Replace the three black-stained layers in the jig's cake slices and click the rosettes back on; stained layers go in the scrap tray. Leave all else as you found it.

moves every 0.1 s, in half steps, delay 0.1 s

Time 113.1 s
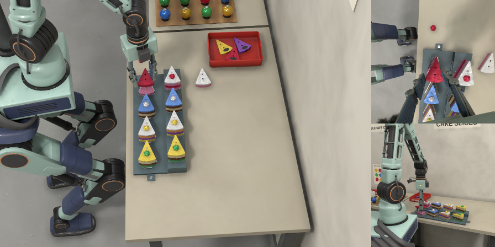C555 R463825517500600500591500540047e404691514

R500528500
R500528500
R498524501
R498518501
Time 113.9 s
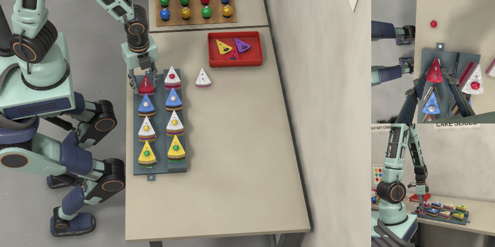C555 R463833517500600500591500540047e412692511

hold
hold
hold
hold
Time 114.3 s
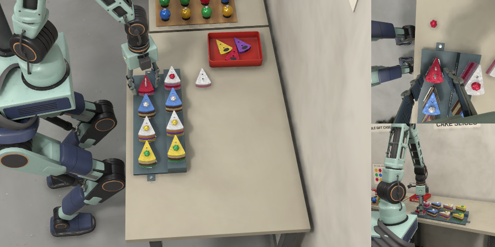C555 R463834517500600500591500541061e412693511

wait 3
R500486500
R500470500
R500458500
R504450500
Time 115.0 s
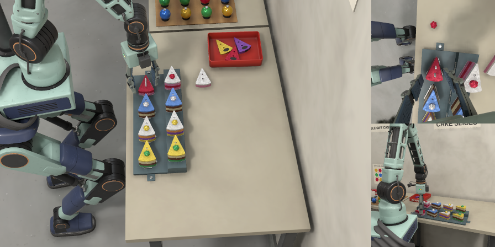C555 R463831517500600500591500540061e409692512

R518442503
R537440508
R566454515
R591474521
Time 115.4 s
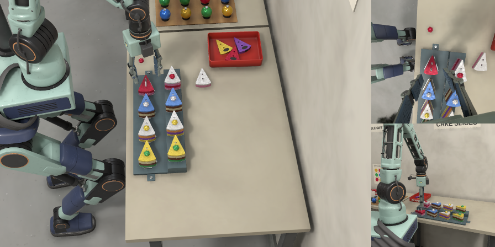C555 R467818518500600500591500540061e402690515

R606490524e588522472
R608498523
R606506520502502499500
R604516523
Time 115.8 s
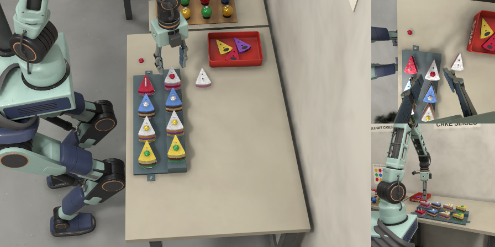C555 R489815522499600500591501540061e418695510

R590540520
R568558514
R539560507
R515548503
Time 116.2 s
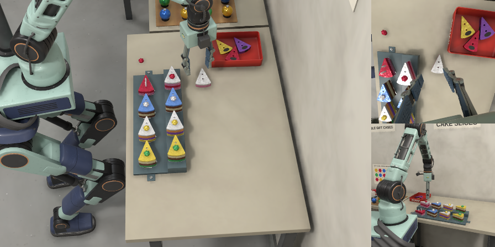C555 R508822526499600500592501540061e437704508

R501524502
hold
hold
hold
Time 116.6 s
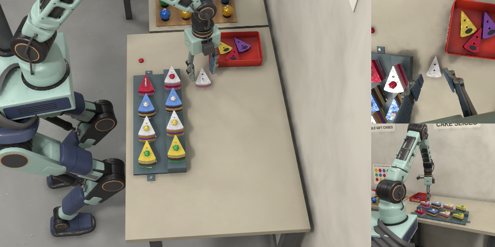C555 R510828526500600500592500540061e441707508

R499512498
R499524498500498500500
R500532500
R500530500
